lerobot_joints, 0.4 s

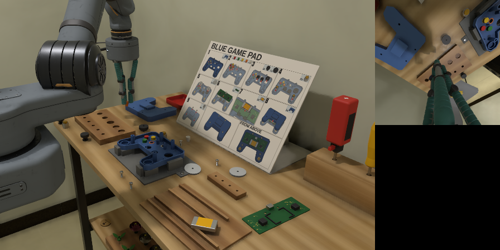R joints -5 -47 45 79 -18 65 34, 489 362 94, 0 0 -100, -1 -100 0, 13. Torso joints 695. Base. Camera 13 -639 486, 54 74 -41, 81 -59 0
{"j1.pos": -4.9, "j2.pos": -47.1, "j3.pos": 44.9, "j4.pos": 79.0, "j5.pos": -17.9, "j6.pos": 65.4, "j7.pos": 34.5, "grip.pos": 10, "t1.pos": 694.7, "forward.pos": 0.0, "left.pos": 0.0, "turn_left.pos": 0.0}

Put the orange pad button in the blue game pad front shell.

{"j1.pos": 1.4, "j2.pos": -51.1, "j3.pos": 39.8, "j4.pos": 89.0, "j5.pos": -15.8, "j6.pos": 60.2, "j7.pos": 50.9, "grip.pos": 7, "t1.pos": 694.8, "forward.pos": 0.0, "left.pos": 0.0, "turn_left.pos": 0.0}
